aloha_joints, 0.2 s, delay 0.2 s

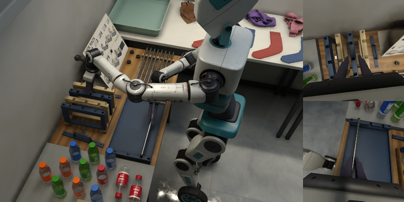R joints 34 -2 -66 90 -135 79 -27, 315 191 778, -7 49 -87, 99 16 0, 12. L joints 83 22 -79 51 -107 83 37, 667 224 916, 19 2 -98, 15 -99 1, 37. Torso joints 366. Base. Camera -28 1222 2174, 21 -63 -75, -93 -37 4
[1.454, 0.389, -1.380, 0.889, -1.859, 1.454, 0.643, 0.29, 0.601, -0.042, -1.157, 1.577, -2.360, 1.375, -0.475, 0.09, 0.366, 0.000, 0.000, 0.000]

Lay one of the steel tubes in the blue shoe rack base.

[1.454, 0.390, -1.380, 0.889, -1.859, 1.454, 0.643, 0.29, 0.597, -0.043, -1.163, 1.562, -2.362, 1.365, -0.480, 0.00, 0.366, 0.000, 0.000, 0.000]
